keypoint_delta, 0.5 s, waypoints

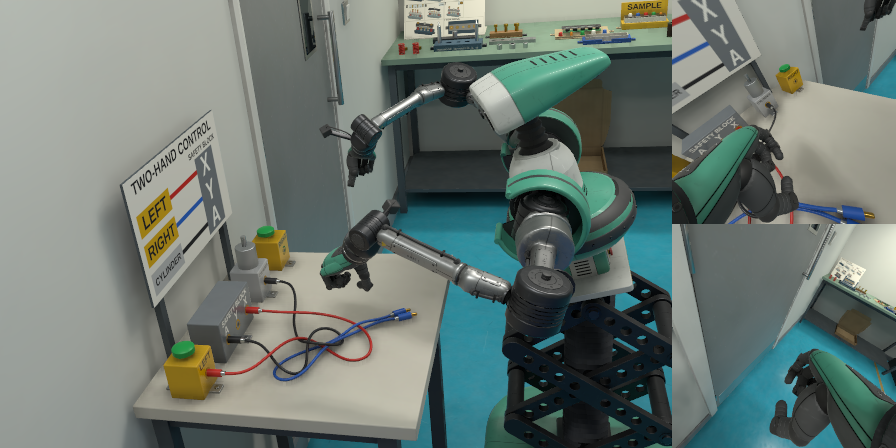R -52 794 1886, -26 97 1, 6 0 100, 14, tips 17 27 107, 17 68 108, 7 43 74, -10 40 66, -21 39 60. L -57 803 1350, 14 97 20, 80 0 -60, 14, tips 17 -27 107, 17 -67 108, 6 -44 74, -10 -41 66, -22 -39 59. Base. Camera 892, -5 43 90, 99 12 0

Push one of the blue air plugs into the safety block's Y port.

R500500500499500496500500505t500500500i500500500m500500500r500500500l500500499 L550509507509500458537500489t500500500i500500500m500500499r500500500l500500499 B500500500
